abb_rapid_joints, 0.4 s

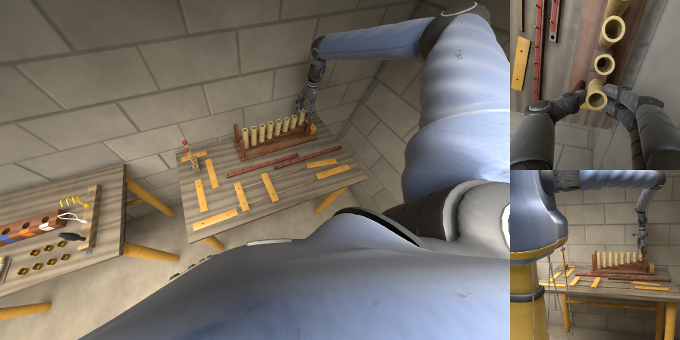R joints 94 48 -120 71 -64 11 101, 865 -555 205, 1 0 -100, 97 24 1, 25, tips 0 -24 176, 15 23 178, -15 24 178. Torso joints 903. Base. Head -16 58. Camera 124 -28 923, 50 -14 -85, -28 -96 0
MoveAbsJ [94.1,48.1,-120.1,71.2,-64.4,10.5,100.8], vmax, fine, tool0;
g_MoveTo 24.8;
Set_thumb [0.0,-23.9,176.0];
Set_index [15.2,23.3,177.6];
Set_middle [-15.2,23.5,177.9];
Set_torso [902.7];
Set_base [0.0,0.0,0.0];
Set_head [-16.0,58.3];

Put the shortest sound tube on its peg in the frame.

MoveAbsJ [93.1,47.5,-120.0,70.1,-64.2,11.0,100.4], vmax, fine, tool0;
g_MoveTo 10.1;
Set_thumb [0.0,-9.7,171.3];
Set_index [15.2,12.4,174.0];
Set_middle [-15.2,12.6,174.2];
Set_base [0.1,0.0,0.0];
